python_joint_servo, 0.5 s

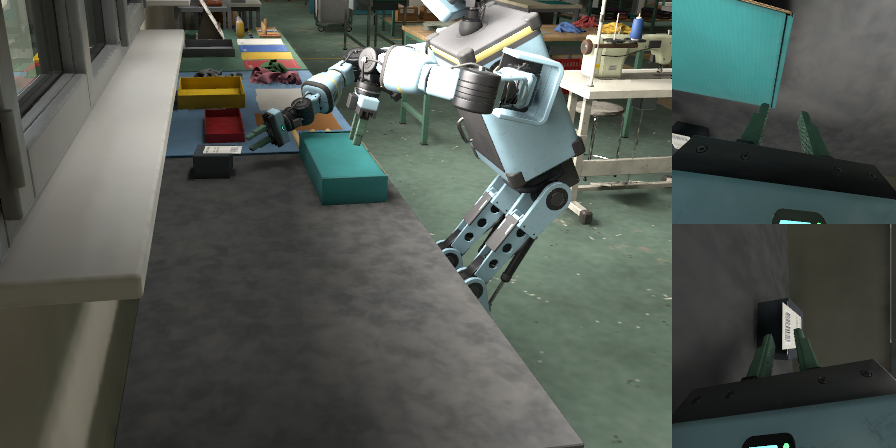R joints 110 26 -108 71 -3 -17 10, 769 -97 91, 84 43 -34, 30 16 94, 28. L joints 130 53 -93 113 88 -87 -121, 513 249 195, 24 0 -97, 2 100 1, 42. Torso joints 394. Base. Camera 893 1990 710, -17 -90 -40, -98 18 2
right.servo_j([1.928, 0.449, -1.882, 1.232, -0.058, -0.303, 0.177])
right.gripper.move(0.028)
left.servo_j([2.273, 0.923, -1.618, 1.972, 1.529, -1.518, -2.110])
left.gripper.move(0.042)
torso.move(0.394)
base.move(0.000, 0.000, 0.000)

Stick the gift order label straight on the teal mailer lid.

right.servo_j([1.912, 0.408, -1.872, 1.158, -0.061, -0.274, 0.177])
